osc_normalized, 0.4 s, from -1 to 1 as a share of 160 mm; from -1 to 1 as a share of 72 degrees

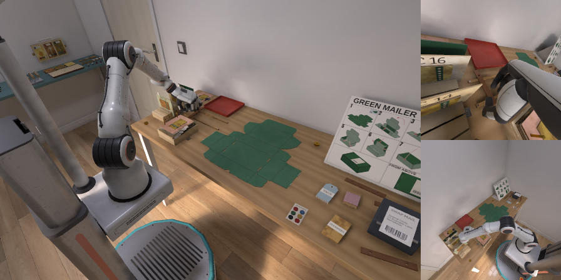R 660 281 29, 6 5 -100, 66 -76 0, 15, tips 24 41 155, 25 92 156, 9 62 106, -14 57 94, -30 56 85. Base. Camera -144 -701 749, 55 58 -60, 66 -74 -10

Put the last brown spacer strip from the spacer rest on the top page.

[-0.052, -0.022, 0.002, -0.010, 0.021, -0.221, 0.79, 0.000, 0.000, 0.000, 0.000, 0.000, 0.000, 0.000, 0.000, 0.000, 0.000, 0.000, 0.000, 0.000, 0.000, 0.000, 0.000, 0.000, 0.000]
